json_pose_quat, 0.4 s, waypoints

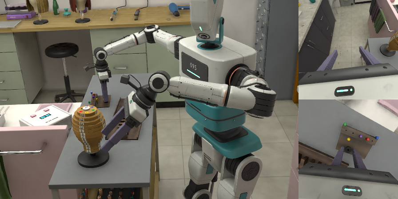R 344 -609 34, 0 0 -100, -21 -98 0, 36. L 632 252 325, 66 -25 -71, -36 -93 -1, 91. Base. Camera 946 1288 994, -37 -81 -45, -90 44 -6
{"right": {"position": [0.344, -0.609, 0.034], "rotation": [0.001, 0.994, -0.107, -0.001], "gripper": 0.036}, "left": {"position": [0.632, 0.252, 0.325], "rotation": [0.066, 0.910, -0.168, 0.374], "gripper": 0.091}, "base": [0.000, 0.000, 0.000]}

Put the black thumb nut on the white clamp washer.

{"right": {"position": [0.344, -0.609, 0.022], "rotation": [0.001, 0.994, -0.107, 0.000]}, "left": {"rotation": [0.065, 0.910, -0.168, 0.373]}}
